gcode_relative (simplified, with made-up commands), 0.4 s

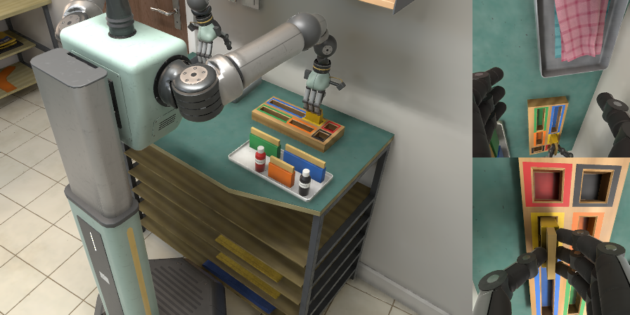R 660 -222 87, -10 -1 -100, -99 -10 10, 7, tips 0 -14 144, 23 14 146, 0 11 147, -23 9 147. L 575 167 196, 24 -14 -96, 97 2 24, 110, tips 0 65 145, 23 -62 147, 0 -63 146, -23 -63 147. Base. Camera -571 -910 1016, 58 50 -64, 65 -76 -1

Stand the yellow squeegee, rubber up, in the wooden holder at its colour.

T1 G91 G1 X-2.4 Y-1.8 Z18.6 A0.0 B0.0 C0.0 S35.0
T1 M100 (thumb) 0.0 -14.0 -0.2
T1 M100 (index) 0.0 12.5 0.0
T1 M100 (middle) 0.0 13.6 0.0
T1 M100 (ring) 0.0 16.4 0.1
T2 G91 G1 X0.0 Y0.0 Z0.0 A0.0 B0.0 C0.0 S110.2
